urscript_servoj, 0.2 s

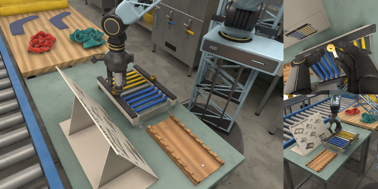R joints -9 47 -51 111 51 47 65, 597 -297 872, 0 0 -100, -71 -71 0, 38, tips 0 -32 175, 30 29 178, 0 29 178, -30 22 176. Torso joints 481. Base. Camera 1130 180 1415, -65 -42 -63, -58 81 5
servoj([-0.1625, 0.8219, -0.8886, 1.9434, 0.8821, 0.8237, 1.1340])
rq_move(192)
set_thumb([0.000, -0.032, 0.175])
set_index([0.030, 0.029, 0.178])
set_middle([0.000, 0.029, 0.178])
set_ring([-0.030, 0.022, 0.176])
set_torso([0.481])
set_base([0.000, 0.000, 0.0000])

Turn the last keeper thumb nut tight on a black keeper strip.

servoj([-0.1761, 0.7999, -0.9123, 1.9374, 0.8536, 0.8482, 1.1528])
rq_move(157)
set_thumb([0.000, -0.044, 0.176])
set_index([0.030, 0.040, 0.178])
set_middle([0.000, 0.040, 0.178])
set_ring([-0.030, 0.039, 0.178])
set_base([0.000, 0.000, 0.0002])
